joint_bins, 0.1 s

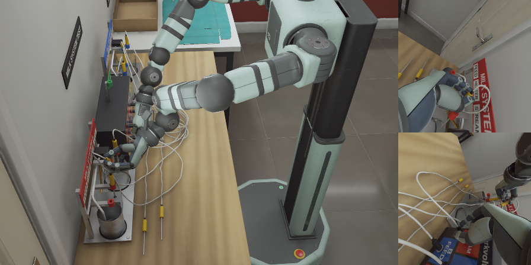R joints 101 -14 24 67 -10 -7 -79, 559 112 98, 34 -1 -94, 2 100 0, 6, tips 12 26 105, 13 52 105, 5 36 62, -8 34 55. L joints 93 30 56 90 70 65 131, 628 310 203, 100 6 -4, 8 -82 56, 5, tips 13 -31 104, 21 -47 105, 6 -49 105, -9 -36 47. Torso joints 834. Base. Camera 437 1112 1039, -6 -73 -68, -100 7 1

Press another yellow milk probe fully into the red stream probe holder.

128 128 128 128 128 128 128 16 128 128 128 128 128 128 128 128 128 128 128 128 126 126 128 125 127 129 128 0 128 128 128 128 128 128 128 128 128 128 128 128 128 128 128 128
